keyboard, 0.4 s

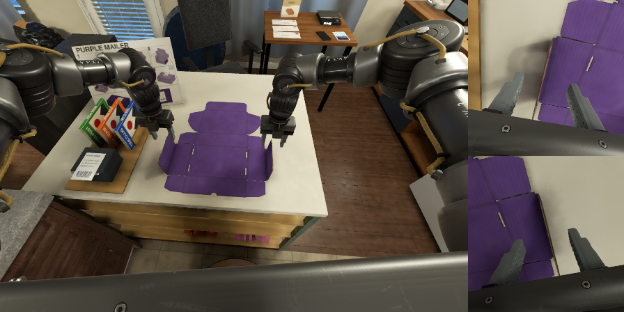R 145 569 458, 0 100 0, 100 0 -8, 60. L -272 568 490, 0 100 0, 100 0 -8, 60. Base. Camera 680, 0 82 57, 100 0 0

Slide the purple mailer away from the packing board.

R> a4 f48 s1 x8 L> d3 f47 s2 x8
